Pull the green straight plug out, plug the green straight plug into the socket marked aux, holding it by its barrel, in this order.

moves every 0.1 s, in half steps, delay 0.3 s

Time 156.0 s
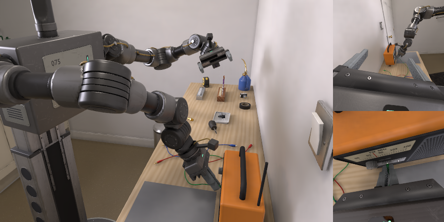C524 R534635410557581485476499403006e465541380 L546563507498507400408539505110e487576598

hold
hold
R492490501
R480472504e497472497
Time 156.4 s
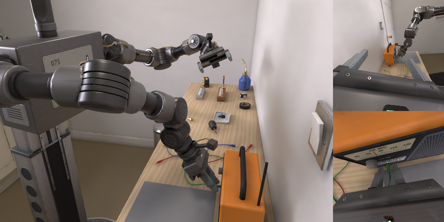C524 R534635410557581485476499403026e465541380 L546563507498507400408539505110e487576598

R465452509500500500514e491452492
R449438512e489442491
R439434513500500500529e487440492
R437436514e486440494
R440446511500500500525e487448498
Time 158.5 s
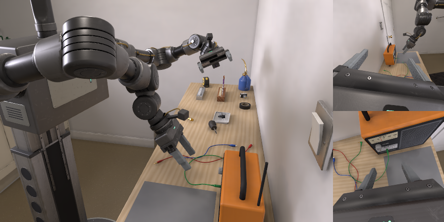C524 R514614415557581486476500403070e460521378 L546563507498507400408539505110e487576598

done
